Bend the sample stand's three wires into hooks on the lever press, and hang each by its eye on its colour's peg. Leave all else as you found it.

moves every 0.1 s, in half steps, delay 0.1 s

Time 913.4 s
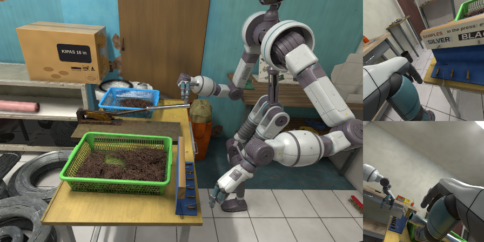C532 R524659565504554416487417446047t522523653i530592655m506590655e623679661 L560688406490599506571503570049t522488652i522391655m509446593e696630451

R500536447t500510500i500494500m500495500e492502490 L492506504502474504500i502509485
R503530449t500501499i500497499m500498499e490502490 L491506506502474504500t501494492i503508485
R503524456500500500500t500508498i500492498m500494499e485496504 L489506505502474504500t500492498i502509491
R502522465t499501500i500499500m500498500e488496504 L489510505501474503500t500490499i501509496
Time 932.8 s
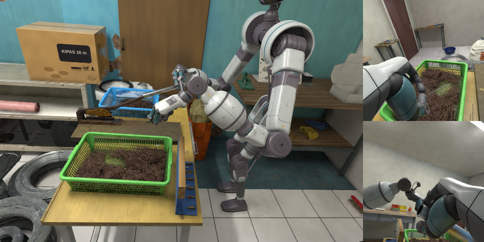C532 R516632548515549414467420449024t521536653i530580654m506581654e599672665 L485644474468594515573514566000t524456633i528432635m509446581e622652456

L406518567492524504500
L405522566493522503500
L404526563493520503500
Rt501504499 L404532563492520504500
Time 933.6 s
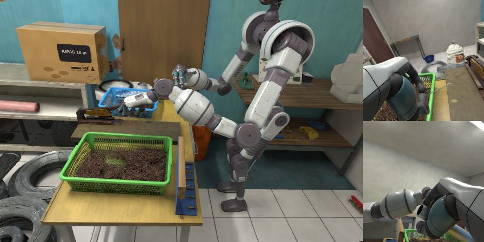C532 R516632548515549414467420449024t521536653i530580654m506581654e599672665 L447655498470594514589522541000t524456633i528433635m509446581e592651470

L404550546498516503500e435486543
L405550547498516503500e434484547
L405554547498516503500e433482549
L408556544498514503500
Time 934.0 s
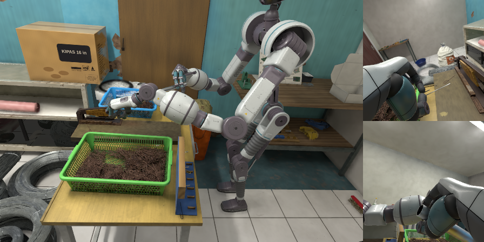C532 R516632548515549414467420449025t521535653i530580654m506581654e599672665 L428665508471594516593523529000t524456633i528433635m509446581e579648478

L409558538498512503500
L423564528498508503500
L437566518
L456560509
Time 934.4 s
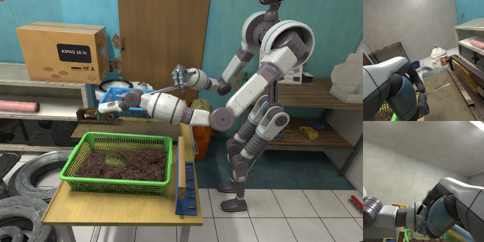C532 R516632548515549414467420449025t521535654i530580654m506581654e599672665 L411677515472594517595524522000t524456633i528433635m509446581e565643488

L468544505
Rt501506499 L483524503
L494510501499500502500
L500502500
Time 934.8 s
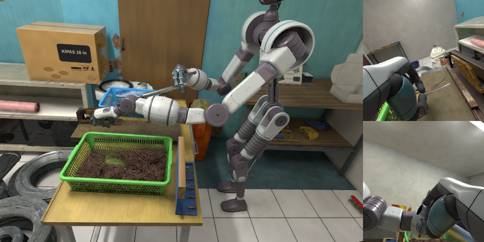C532 R516632548515549414467420449025t522535653i530580654m506581654e599672665 L405684515471594517594525522000t524456633i528433635m509446581e560641494

hold
hold
L493510517497502493500
L485518533493506488500
L474526552490508483500
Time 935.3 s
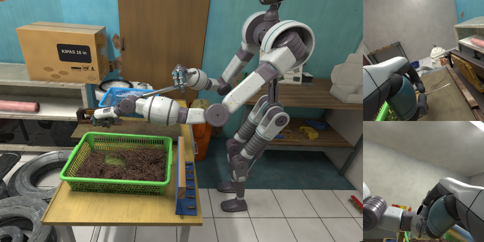C532 R516632548515549414467420449025t521535653i530580654m506581654e599672665 L405685516472595517595524521000t524456633i528433635m509446581e559640495

L473530557488508482500
L481524564492506487500
L490516558496502492500
Rt501505498 L497512547
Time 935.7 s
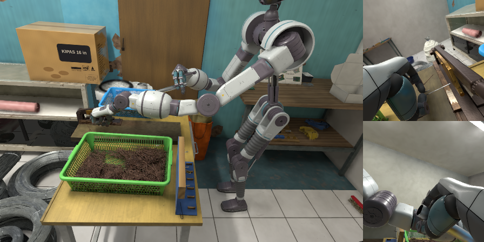C532 R516632548515549414467420449024t522535653i530580654m506581654e599672665 L401691528484598512598515515000t524456633i528433635m509446581e549633506

L498508535
L498506525
Rt500504499 L498506518
Rt500504500 L500502510
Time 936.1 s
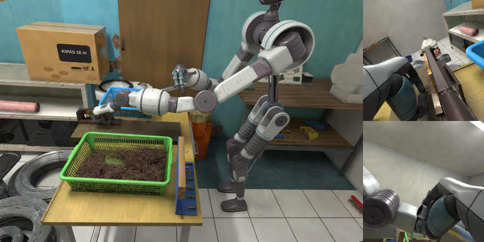C532 R516632548515549414467420449024t522536652i530580654m506581654e599672665 L400693535485598511598513515000t524456633i528433635m509446581e547632512

hold
hold
hold
hold
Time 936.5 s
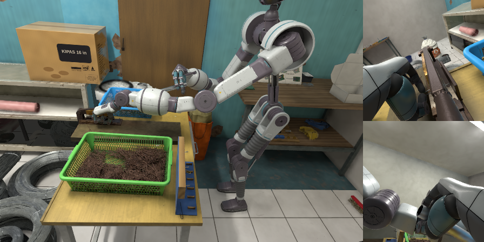C532 R516632548515549414467420449025t521535653i530580654m506581654e599672665 L400694537485598511598513515000t524456633i528432635m509446581e547632513

L498500499500508500500
Rt501505500 L499498497499514502500
L498498499499512502500
hold
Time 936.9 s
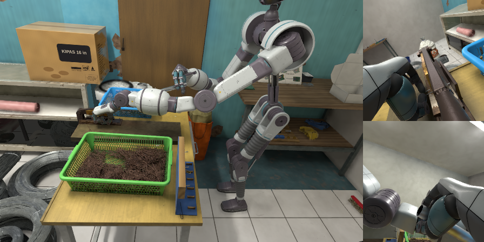C532 R516632548515549414467420449025t521535653i530580654m506581654e599672665 L400694537485598512599514510000t524456633i528432635m509446581e546632512

L501498503
hold
hold
L500500500
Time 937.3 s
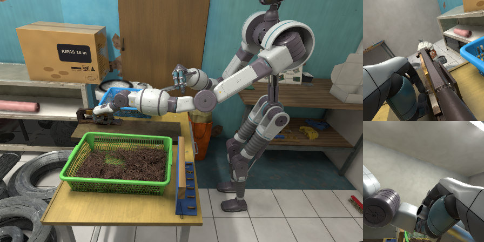C532 R516632548515549414467420449025t521535654i530580654m506581654e599672665 L400693537485598512599514508000t524456633i528432635m509446581e546632512

Rt501506499
R501502498 Lt500499499i500501499
R504510498502500501500 Lt499500500i500501500
R508522498501500506500 Lt500501500i500499500
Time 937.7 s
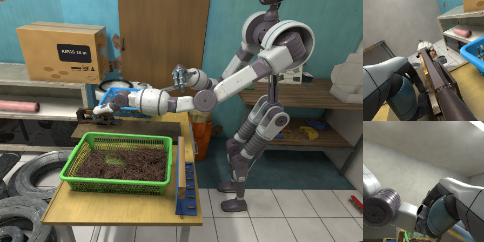C532 R516632548515549414467420449025t521535654i530580654m506581654e599672665 L400694537485598512599514508000t524456633i528432635m509446581e546632512

R513536499502500508500
R516550498502498508500t501505498 Lt501502500i500498500
R517562500502498511500 Lt500503500i499496500m500500502
R520568499501500513500e540514491 Lt500506500i499492500m500500506
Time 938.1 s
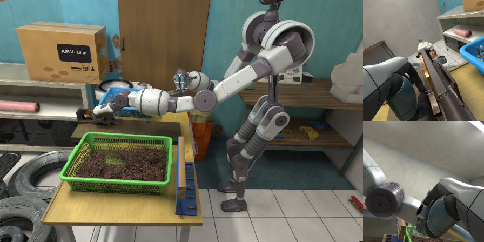C532 R518640548512549414472418450024t522536653i530580654m506581654e604674665 L400694537485598512599514508000t524457633i528431635m509446582e546632512

R519572501501500513500e544514489 Lt500508501i499490500m500500508
R517570500502500511500e538510490 L500500500501500498500t500507501i499491500m500500507
R514564500502500511500t500504500e529506493 L500498500501500496500t500503500m500500505
R512560501502498511500e523504494 L500498500501500496500
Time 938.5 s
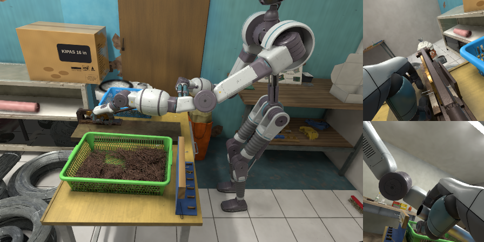C532 R522654548507549413479416451024t522536652i530580654m506581654e613677662 L400693537486598512599513508012t524465633i526420635m509446590e546632512

R510556500503498509500e519506493 L502502501500498493500t500499500m500500502
R507552500503500509500t499498500 L500500500502498494500
R507546500502500508500t499496501 L499502502500498493500
R506540502500500507500 L499500502500500493500
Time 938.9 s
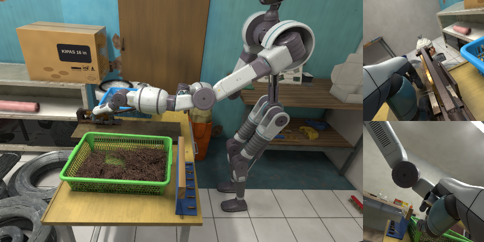C532 R523665548504550414485415450022t522538652i530580654m506581654e617678661 L401694537490599513599509509012t524465633i526419635m509446592e544629513

R504540501501500506500 L498496503502500494500
R506548499501500506500 L500502500502498494500
R506554499500500507500i500493500
R507560497498500506500i500488499
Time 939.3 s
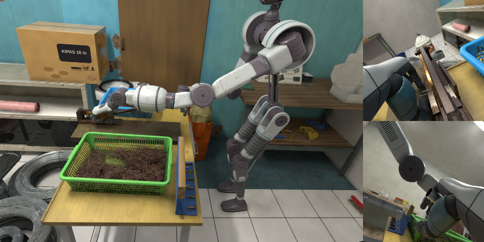C532 R523668549502551414489415449030t521535653i530591655m506581654e618677661 L401694537494599513599504510012t524465633i526419635m509446592e542627515

R508566496497500508500i500483499e521508490
R508570496i500479498e521506495
R507566493493500507500i500476497e519506493
R504560493490502508500i500473496e522508486
